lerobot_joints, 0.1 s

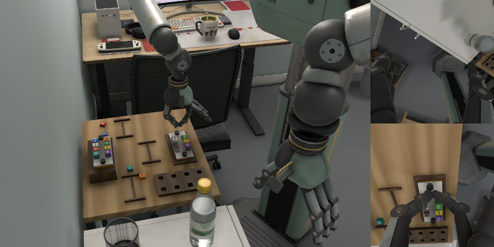R joints 76 53 -120 129 -61 -32 7, 298 -238 883, 0 0 -100, -89 46 0, 0, tips 0 -8 145, 23 102 130, 0 6 147, -23 102 129. L joints -51 133 38 114 -61 15 -121, 484 308 1095, 0 0 -100, 0 -100 0, 126, tips 0 76 145, 23 -74 147, 0 -74 147, -23 -74 147. Torso joints 872. Camera 935 525 1629, -53 -60 -60, -76 65 1
{"right_j1.pos": 75.9, "right_j2.pos": 52.9, "right_j3.pos": -119.6, "right_j4.pos": 128.8, "right_j5.pos": -61.3, "right_j6.pos": -31.5, "right_j7.pos": 7.4, "right_grip.pos": 0, "right_thumb_x.pos": 0.0, "right_thumb_y.pos": -7.7, "right_thumb_z.pos": 144.9, "right_index_x.pos": 23.0, "right_index_y.pos": 102.1, "right_index_z.pos": 129.7, "right_middle_x.pos": 0.0, "right_middle_y.pos": 5.6, "right_middle_z.pos": 146.5, "right_ring_x.pos": -23.0, "right_ring_y.pos": 101.8, "right_ring_z.pos": 129.4, "left_j1.pos": -50.7, "left_j2.pos": 133.3, "left_j3.pos": 38.4, "left_j4.pos": 114.1, "left_j5.pos": -60.8, "left_j6.pos": 15.3, "left_j7.pos": -120.5, "left_grip.pos": 100, "left_thumb_x.pos": 0.0, "left_thumb_y.pos": 75.7, "left_thumb_z.pos": 144.9, "left_index_x.pos": 23.0, "left_index_y.pos": -74.1, "left_index_z.pos": 146.5, "left_middle_x.pos": 0.0, "left_middle_y.pos": -74.1, "left_middle_z.pos": 146.5, "left_ring_x.pos": -23.0, "left_ring_y.pos": -74.1, "left_ring_z.pos": 146.5, "t1.pos": 872.0}

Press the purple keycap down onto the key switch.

{"right_j1.pos": 75.3, "right_j2.pos": 47.2, "right_j3.pos": -118.0, "right_j4.pos": 126.9, "right_j5.pos": -63.2, "right_j6.pos": -30.8, "right_j7.pos": 12.4, "right_grip.pos": 0, "right_thumb_x.pos": 0.0, "right_thumb_y.pos": 10.0, "right_thumb_z.pos": 135.1, "right_index_x.pos": 23.0, "right_index_y.pos": 96.6, "right_index_z.pos": 134.0, "right_middle_x.pos": 0.0, "right_middle_y.pos": -20.3, "right_middle_z.pos": 131.1, "right_ring_x.pos": -23.0, "right_ring_y.pos": 95.7, "right_ring_z.pos": 134.6, "left_j1.pos": -50.8, "left_j2.pos": 133.3, "left_j3.pos": 38.4, "left_j4.pos": 114.0, "left_j5.pos": -60.8, "left_j6.pos": 15.4, "left_j7.pos": -120.6, "left_grip.pos": 100, "left_thumb_x.pos": 0.0, "left_thumb_y.pos": 75.7, "left_thumb_z.pos": 144.9, "left_index_x.pos": 23.0, "left_index_y.pos": -74.1, "left_index_z.pos": 146.5, "left_middle_x.pos": 0.0, "left_middle_y.pos": -74.1, "left_middle_z.pos": 146.5, "left_ring_x.pos": -23.0, "left_ring_y.pos": -74.1, "left_ring_z.pos": 146.5, "t1.pos": 872.0}
